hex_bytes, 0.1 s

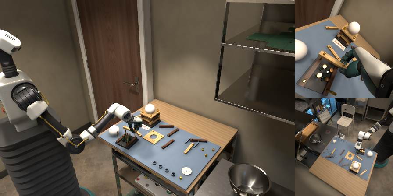R -126 884 1166, -1 100 -1, 56 1 83, 12, tips 14 33 124, 24 60 126, 6 60 126, -10 43 56, -22 41 51. Base. Camera 983, -2 48 87, 100 5 0

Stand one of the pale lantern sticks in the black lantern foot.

8037FE819800800800FFF800800800800800800800800800800800800800800800800800800
